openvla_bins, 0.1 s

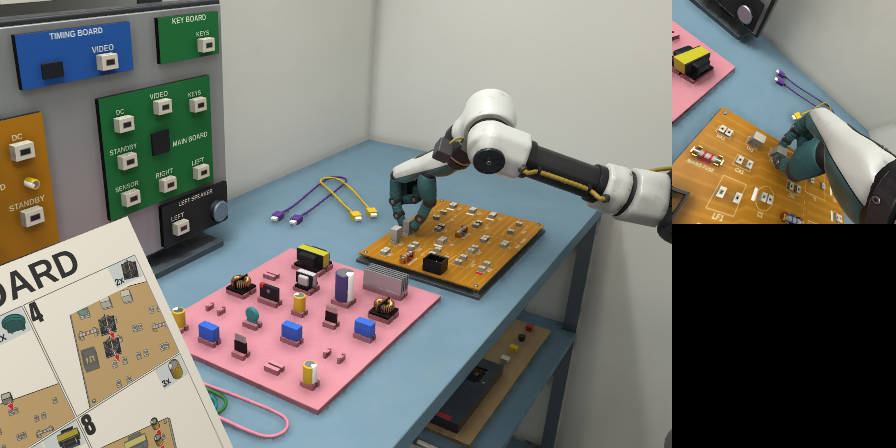R 121 -4 1154, -6 90 44, -80 -30 51, 0, tips 16 36 123, 17 58 125, 6 45 63, -10 43 56, -22 42 51. Base. Camera 489, 3 -92 -40

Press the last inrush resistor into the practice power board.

128 127 128 128 128 128 0 128 128 128 128 128 128 128 128 128 128 128 128 128 128 128 128 128 128
